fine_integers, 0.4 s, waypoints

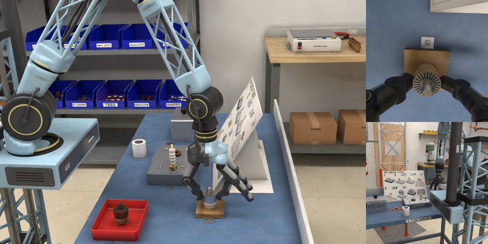R 575 3 860, 3 1 -100, 100 3 3, 34, tips 0 -30 175, 30 113 166, 0 27 177, -30 114 165. Camera 684 -1120 1520, -15 92 -36, 99 14 -4
57535,328,86028,21712,22445,405,3421,0,-3034,17495,3034,11333,16633,0,2716,17720,-3034,11419,16549

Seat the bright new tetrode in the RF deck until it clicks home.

57045,1184,92170,21700,22441,415,1927,0,-22,16231,3034,9989,17375,0,-1603,15554,-3034,10308,17259
